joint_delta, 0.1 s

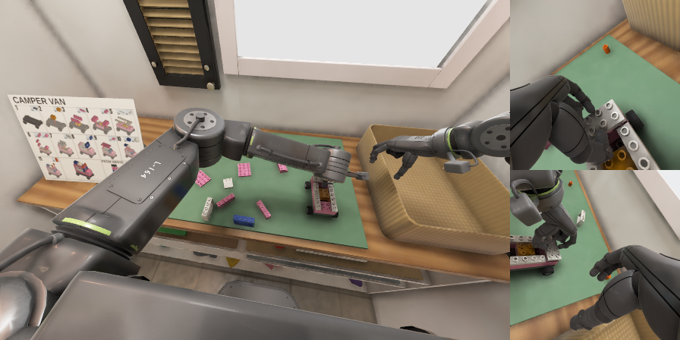R joints 114 80 -112 115 99 -53 -8, 474 -297 183, 0 0 -100, 76 65 0, 56, tips 13 4 106, 20 71 105, 5 74 105, -9 34 55, -18 33 50. L joints 87 -4 -103 86 49 -73 105, 494 -168 70, -1 -17 -99, -100 0 1, 17, tips 14 -19 91, 14 -58 92, 5 -38 53, -8 -35 48, -18 -35 43. Torso joints 674. Base. Head 8 51. Camera 129 9 538, 62 9 -78, 15 -99 0

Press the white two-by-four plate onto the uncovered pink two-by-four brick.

R499500499500499502500488t500503498i500488500m500488500r500500500l500500500 L480502515500482487490485t500494497i501507497m500500501r500500500l500500500 T501 B500500500 E499500
